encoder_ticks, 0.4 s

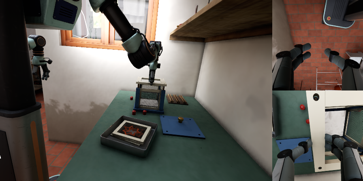R joints 11 36 92 37 -99 -9, 478 -439 224, 6 1 -100, 98 17 6, 24, tips 0 -19 144, 12 22 147, -12 22 147. L joints -27 8 136 6 -107 12, 265 257 204, 2 2 -100, -99 -11 -2, 32, tips 0 25 145, 12 -24 147, -12 -24 147. Torso joints 872. Base. Camera -464 -566 437, 93 23 -28, 26 -96 7
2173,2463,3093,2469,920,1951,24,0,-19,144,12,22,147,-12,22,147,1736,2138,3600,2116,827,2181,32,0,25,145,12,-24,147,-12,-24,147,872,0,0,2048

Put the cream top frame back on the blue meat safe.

2167,2462,3092,2467,933,1950,9,0,14,127,12,-10,132,-12,-10,132,1736,2138,3600,2117,827,2181,32,0,25,145,12,-23,147,-12,-24,147,872,0,0,2048
